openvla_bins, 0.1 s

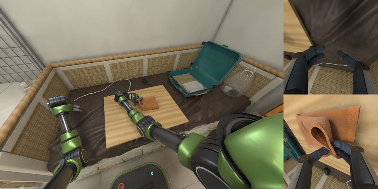R -17 71 923, 47 38 79, -84 47 27, 2, tips 0 -9 143, 12 10 144, -12 10 144. L -525 133 776, 17 34 93, -97 21 11, 30, tips 0 24 145, 12 -23 146, -12 -23 146. Base. Head -18 46. Camera 793, 0 -69 -72

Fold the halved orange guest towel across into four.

126 129 128 129 129 127 0 128 128 128 128 128 128 128 128 128 128 128 128 128 128 128 61 128 128 128 128 128 128 128 128 128 128 128 128 128 128
